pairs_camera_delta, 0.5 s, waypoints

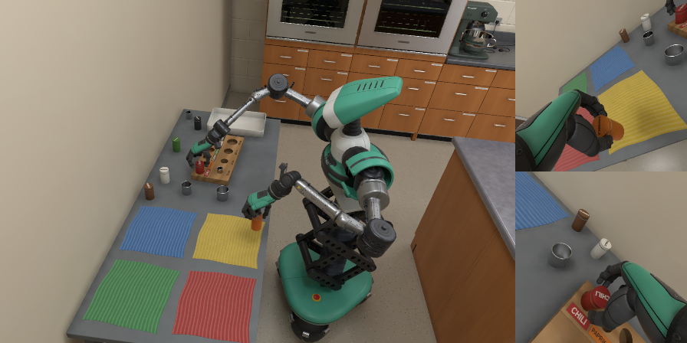R -274 -33 1804, -6 78 62, -99 0 -10, 50, tips 15 14 125, 24 79 126, 6 79 126, -10 41 61, -21 39 56. L -4 162 1416, -6 78 62, 100 5 3, 33, tips 15 -20 124, 23 -67 125, 6 -68 125, -10 -43 56, -22 -42 51. Base. Camera 1190, 7 -78 -62

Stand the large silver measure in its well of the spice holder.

R: position x=+1 y=-8 z=-6 rotation rx=+0.2 ry=-0.1 rz=-0.1 grip=+13 thumb thumb_x=+0 thumb_y=-8 thumb_z=+0 index index_x=+0 index_y=+9 index_z=+0 middle middle_x=+0 middle_y=+9 middle_z=+0 ring ring_x=+0 ring_y=+0 ring_z=+4 little little_x=+1 little_y=+0 little_z=+4 | L: position x=+0 y=-1 z=+0 rotation rx=-0.3 ry=-0.2 rz=+0.2 grip=-14 thumb thumb_x=+1 thumb_y=-18 thumb_z=-4 index index_x=-1 index_y=+9 index_z=-3 middle middle_x=+0 middle_y=+10 middle_z=-3 ring ring_x=+1 ring_y=+1 ring_z=+0 little little_x=+1 little_y=+1 little_z=+0
